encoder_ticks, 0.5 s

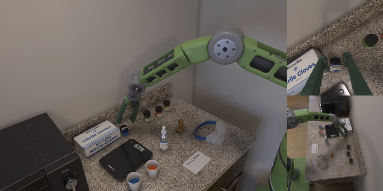R joints -26 62 64 155 -33 68, 864 313 93, 46 -3 -89, -35 -92 -15, 55. Torso joints 130. Camera 58 807 783, 68 -53 -50, -64 -77 -5
1747,2752,2773,3807,1678,2823,55,130

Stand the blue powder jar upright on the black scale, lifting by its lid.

1748,2782,2744,3805,1680,2827,55,130
